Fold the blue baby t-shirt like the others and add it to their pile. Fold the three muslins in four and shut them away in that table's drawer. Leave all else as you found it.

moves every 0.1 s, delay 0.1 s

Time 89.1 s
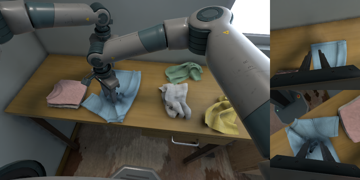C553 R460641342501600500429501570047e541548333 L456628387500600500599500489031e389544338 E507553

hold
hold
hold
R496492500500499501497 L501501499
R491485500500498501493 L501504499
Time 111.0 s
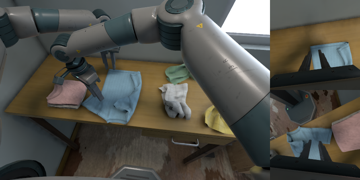C553 R447630336515599498423513563032e519540328 L457635388500600500599500489031e390548339 E507553

R474523505501500510500 L501509498
R481526504501500508500 L501508498
R489519502501500505500
hold
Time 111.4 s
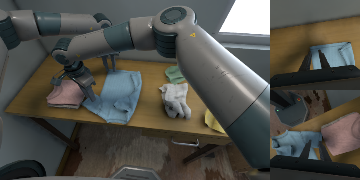C553 R437637338503600499422503562032e517547328 L457638388500600500599500489031e390550339 E507553

hold
hold
hold
R501504499 L500503499
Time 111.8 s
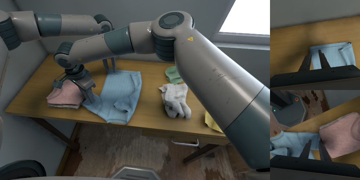C553 R436639339500600500422500562032e517548328 L457639388500600500599500489031e390550339 E507553

R501508499 L500508499
R501511499 L500511499
R501511499 L501511499e503505501
L501507499
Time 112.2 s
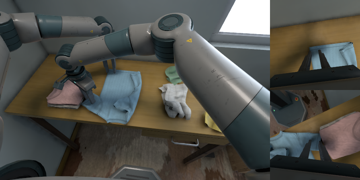C553 R436642339500600500422500562032e516550328 L457641388500600500599500489031e390551339 E507553

R501503498500500500492 L501503499501500500496
R502503498 L502501499
R503503497500500500496 L503500499500500500490
R504503497 L503500499
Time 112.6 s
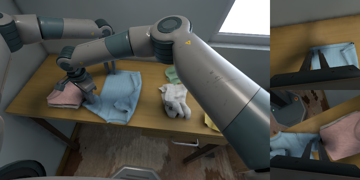C553 R436643339500600500422500562025e516551328 L457643388500600500599500489028e391552340 E507553

R504503497500500500494 L504500499500500500494
R505503496 L504500498
R505503496500500500495 L504500498500500500496
R505502495 L505500498
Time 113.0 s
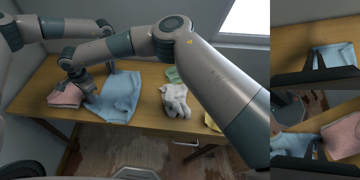C553 R436643339500600500422499562015e517551328 L458643388500600500599500489015e391552340 E507553

R505502496500500499495 L505500498500500500494
R505502495499500499495 L505500498500500500494
R506502495 L505500498
hold
